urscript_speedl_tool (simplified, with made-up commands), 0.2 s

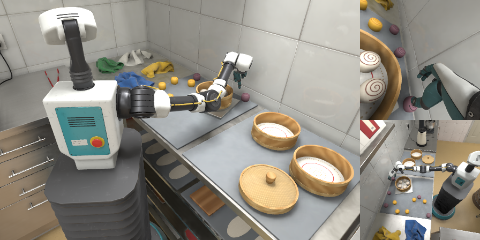R 345 641 1283, 19 97 13, -2 -13 99, 54, tips 15 12 125, 24 81 125, 6 81 125, -10 40 66, -21 39 60. Base. Camera 759, 1 58 82, 100 -1 0

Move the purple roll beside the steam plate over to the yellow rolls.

speedl(in_tool([-0.099, -0.053, 0.118, -0.04, -0.09, -0.08]), a=5)
rq_move(111)
set_thumb([0.000, 0.000, 0.000])
set_index([0.000, 0.000, 0.000])
set_middle([0.000, 0.000, 0.000])
set_ring([0.000, 0.000, 0.000])
set_little([0.000, 0.000, 0.000])
set_base([0.000, 0.000, 0.00])
